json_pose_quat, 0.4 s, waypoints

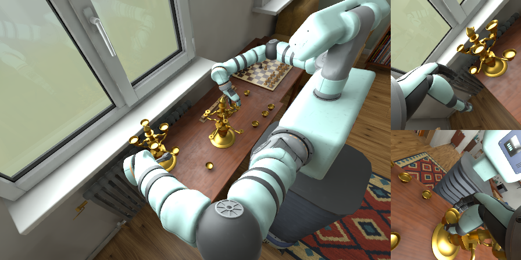R 405 -97 166, 0 0 -100, -98 20 0, 29, tips 13 18 104, 20 59 105, 5 59 105. L 414 475 314, 0 -1 -100, -100 0 0, 70, tips 12 2 105, 20 -80 105, 5 -80 105. Base. Camera 37 536 909, 46 -41 -79, -76 -64 -11
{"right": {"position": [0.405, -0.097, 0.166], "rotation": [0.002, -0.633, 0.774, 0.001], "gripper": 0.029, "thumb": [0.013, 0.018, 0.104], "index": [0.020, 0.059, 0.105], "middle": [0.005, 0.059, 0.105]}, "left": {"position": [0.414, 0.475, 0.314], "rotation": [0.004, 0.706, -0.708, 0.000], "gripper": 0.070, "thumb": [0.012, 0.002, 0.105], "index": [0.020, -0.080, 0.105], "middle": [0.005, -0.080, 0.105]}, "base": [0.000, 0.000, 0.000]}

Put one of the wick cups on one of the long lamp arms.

{"right": {"position": [0.405, -0.097, 0.167], "rotation": [0.003, -0.631, 0.776, 0.002], "gripper": 0.033, "thumb": [0.013, 0.015, 0.105], "index": [0.020, 0.062, 0.106], "middle": [0.005, 0.062, 0.105]}, "left": {"position": [0.415, 0.475, 0.313], "rotation": [0.005, 0.703, -0.711, 0.001], "gripper": 0.071, "thumb": [0.013, 0.003, 0.105], "index": [0.020, -0.081, 0.105], "middle": [0.005, -0.081, 0.105]}}
